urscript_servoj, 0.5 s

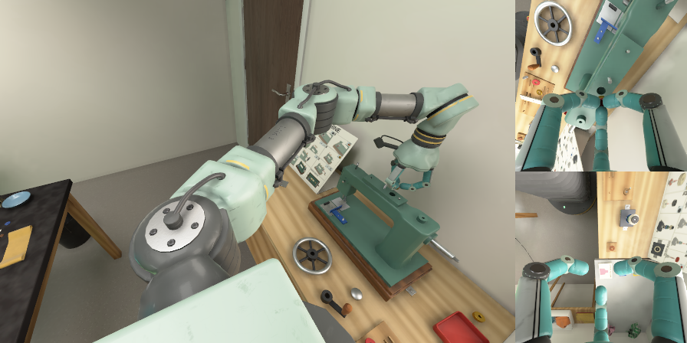R joints 146 74 -122 132 -105 120 -134, 305 -349 397, 0 0 -100, 86 -51 0, 40, tips 0 -28 133, 24 14 133, -24 14 133. L joints 96 37 -93 71 -122 112 57, 601 281 291, 0 0 -100, 51 86 0, 7, tips 0 12 133, 9 -5 133, -11 -6 133. Torso joints 464. Base. Head 65 41. Camera 63 76 708, 32 68 -65, 90 -43 0
servoj([2.5561, 1.2871, -2.1260, 2.3117, -1.8411, 2.1006, -2.3447]) # right
rq_move(183) # right
set_thumb([0.000, -0.028, 0.133]) # right
set_index([0.024, 0.014, 0.133]) # right
set_middle([-0.024, 0.014, 0.133]) # right
servoj([1.6739, 0.6436, -1.6293, 1.2363, -2.1299, 1.9490, 0.9972]) # left
rq_move(243) # left
set_thumb([0.000, 0.012, 0.133]) # left
set_index([0.009, -0.005, 0.133]) # left
set_middle([-0.011, -0.006, 0.133]) # left
set_torso([0.464])
set_base([0.000, 0.000, 0.0000])
set_head([1.1275, 0.7114])

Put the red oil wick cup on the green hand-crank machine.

set_middle([-0.025, 0.014, 0.132]) # right
servoj([1.6680, 0.6449, -1.6282, 1.2412, -2.1332, 1.9425, 1.0044]) # left
rq_move(255) # left
set_thumb([0.000, 0.007, 0.129]) # left
set_index([0.004, -0.002, 0.129]) # left
set_middle([-0.006, -0.002, 0.129]) # left
set_base([0.000, 0.000, -0.0001])
